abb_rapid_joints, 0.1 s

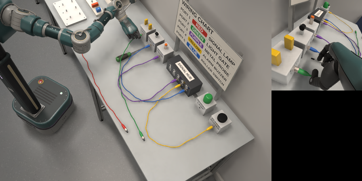R joints 52 81 -54 86 38 -98 126, 451 -649 65, 23 -25 -94, -49 -86 11, 14, tips 17 27 106, 17 68 108, 6 43 74, -10 40 66, -22 39 59. Torso joints 641. Base. Camera -533 -1219 1300, 45 26 -86, 51 -86 0
MoveAbsJ [52.4,80.6,-54.1,85.7,38.4,-97.8,125.9], vmax, fine, tool0;
g_MoveTo 13.9;
Set_thumb [17.4,26.5,106.2];
Set_index [17.2,67.7,108.0];
Set_middle [6.3,43.2,74.0];
Set_ring [-9.9,40.1,65.9];
Set_little [-21.7,39.5,59.1];
Set_torso [641.3];
Set_base [0.0,0.0,0.0];

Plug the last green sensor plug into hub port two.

MoveAbsJ [51.6,83.1,-55.2,87.4,38.0,-96.0,116.8], vmax, fine, tool0;
g_MoveTo 14.1;
Set_thumb [16.6,26.6,106.2];
Set_index [17.1,67.5,108.0];
Set_middle [6.3,43.3,74.2];
Set_ring [-9.9,40.0,65.9];
Set_little [-21.5,39.5,59.1];
Set_base [0.2,0.0,0.0];
